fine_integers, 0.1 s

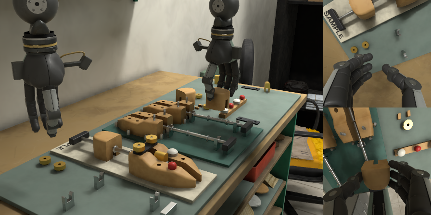R 441 -114 1015, 0 0 -100, -17 -98 0, 52, tips 0 -37 145, 23 32 147, 0 33 146, -23 28 146. L 597 350 1039, 0 0 -100, -88 47 0, 20, tips 0 19 145, 23 -18 147, 0 -18 147, -23 -18 147. Base. Camera 52 790 1320, 51 -79 -34, -84 -54 1
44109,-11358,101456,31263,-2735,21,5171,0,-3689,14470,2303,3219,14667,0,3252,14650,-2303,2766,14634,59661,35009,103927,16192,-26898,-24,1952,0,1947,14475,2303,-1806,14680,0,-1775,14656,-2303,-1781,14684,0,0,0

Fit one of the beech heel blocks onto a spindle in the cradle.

43155,-8797,99896,31368,1,10,3683,0,-2737,14346,2303,2631,14569,0,2667,14553,-2303,2277,14535,59656,35116,103857,16194,-26896,-29,1943,0,1917,14513,2303,-1817,14675,0,-1731,14693,-2303,-1790,14679,0,7,3
